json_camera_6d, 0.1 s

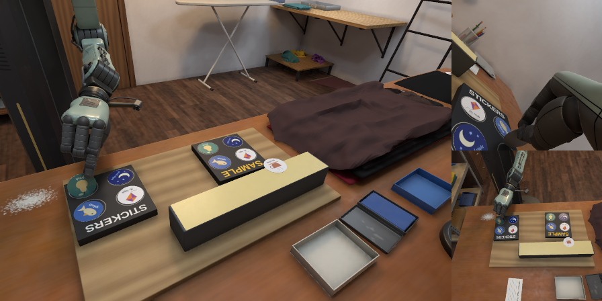R -285 39 555, -10 99 -8, 30 -4 -95, 0, tips 19 48 148, 23 61 150, 8 54 76, -14 52 68. Base. Camera 457, 6 -82 -58
{"arm": {"position": [-0.285, 0.039, 0.555], "rotation": [0.948, 0.118, 0.295, 0.301, -0.043, -0.953], "gripper": 0.000, "thumb": [0.019, 0.048, 0.148], "index": [0.023, 0.061, 0.150], "middle": [0.008, 0.054, 0.076], "ring": [-0.014, 0.052, 0.068]}, "base": [0.000, 0.000, 0.000]}

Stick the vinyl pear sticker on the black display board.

{"arm": {"position": [-0.288, 0.039, 0.559], "rotation": [0.938, 0.121, 0.325, 0.321, 0.050, -0.946], "gripper": 0.000, "thumb": [0.026, 0.062, 0.143], "index": [0.025, 0.050, 0.146], "middle": [0.008, 0.053, 0.076], "ring": [-0.014, 0.052, 0.068]}, "base": [0.000, 0.000, 0.000]}
